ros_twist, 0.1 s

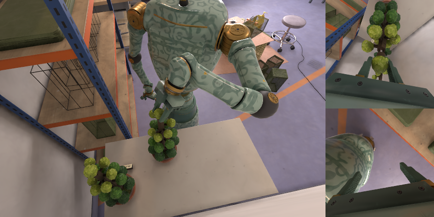R 28 -285 500, 0 1 -100, -1 -100 -1, 110. L 459 105 1182, 43 -25 -87, 49 87 0, 42. Base. Camera 726 303 1715, -46 -31 -83, -49 87 -5

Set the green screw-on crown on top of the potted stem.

right_twist: {linear: {x: 0.000, y: 0.000, z: 0.000}, angular: {x: 0.00, y: 0.00, z: 0.00}}
right_gripper: {position: 0.110}
left_twist: {linear: {x: 0.001, y: -0.003, z: -0.020}, angular: {x: 0.00, y: 0.00, z: 0.00}}
left_gripper: {position: 0.038}
cmd_vel: {linear: {x: 0.000, y: 0.000}, angular: {z: 0.00}}
